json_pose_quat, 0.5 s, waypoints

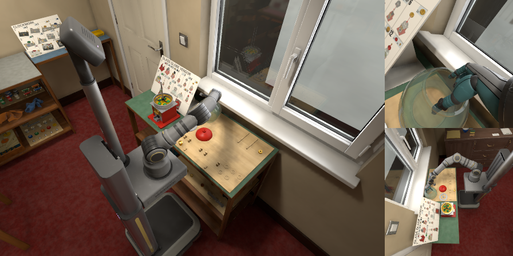R 629 177 937, -11 29 -95, 94 35 0, 50, tips 11 -4 104, 13 81 106, 5 37 62. Base. Camera -232 -569 1920, 46 49 -74, 73 -68 0
{"arm": {"position": [0.629, 0.177, 0.937], "rotation": [0.127, -0.564, -0.811, -0.089], "gripper": 0.050, "thumb": [0.011, -0.004, 0.104], "index": [0.013, 0.081, 0.106], "middle": [0.005, 0.037, 0.062]}, "base": [0.000, 0.000, 0.000]}

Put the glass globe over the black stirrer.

{"arm": {"position": [0.617, 0.177, 0.958], "rotation": [0.128, -0.564, -0.811, -0.088], "gripper": 0.081, "thumb": [0.013, -0.035, 0.089], "index": [0.015, 0.114, 0.088]}}
